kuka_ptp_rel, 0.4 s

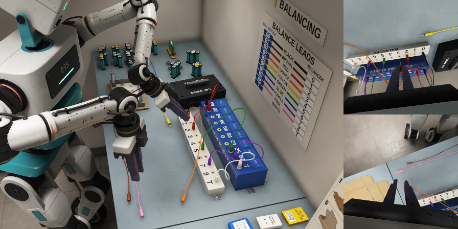R joints 123 46 -116 106 108 -80 55, 460 -220 193, 9 0 -100, 0 100 0, 24. L joints 116 20 -123 113 68 -77 122, 526 139 139, 57 26 -78, -44 90 -2, 10. Torso joints 356. Base. Camera 730 -879 982, -19 75 -63, 97 25 0

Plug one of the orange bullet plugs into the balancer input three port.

R: PTP_REL {A1 -0.08, A2 0.03, A3 -0.05, A4 0.07, A5 -0.10, A6 0.11, A7 0.04}
L: PTP_REL {A1 -9.00, A2 -3.59, A3 -3.82, A4 -6.01, A5 -11.65, A6 -1.19, A7 5.42}
L: GRIP(0.5)
SET_torso({t1 1.0})
